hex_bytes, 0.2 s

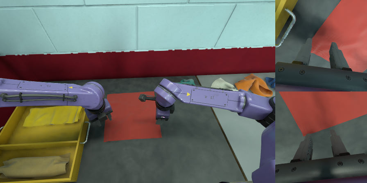R 103 551 280, -1 100 4, 11 -4 99, 43. L -157 553 267, 0 100 4, 85 -3 53, 43. Base. Head -3 52. Camera 641, 0 78 62, 100 0 0

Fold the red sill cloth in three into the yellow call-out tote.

8198AD80A80C7F77D384088D8598088107F369A82E800800800800800
